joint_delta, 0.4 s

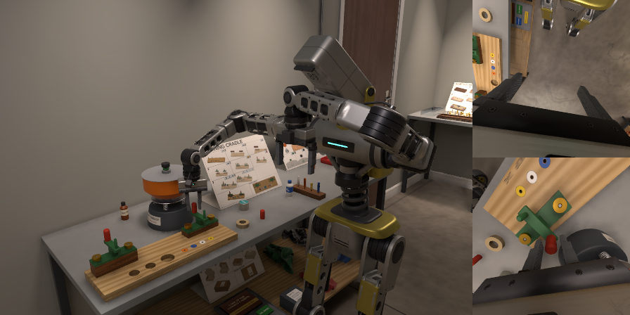R joints 71 89 -89 98 87 -72 130, 345 -495 122, 0 0 -100, 86 -50 0, 33. L joints 116 9 -80 106 -61 95 -79, 276 -38 392, 0 0 -100, 0 100 0, 110. Torso joints 475. Base. Camera 1114 657 773, -62 -72 -31, -75 66 -3

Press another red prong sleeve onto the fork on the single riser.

R508504511506504479500499 L499500499501499499500500 B500500500
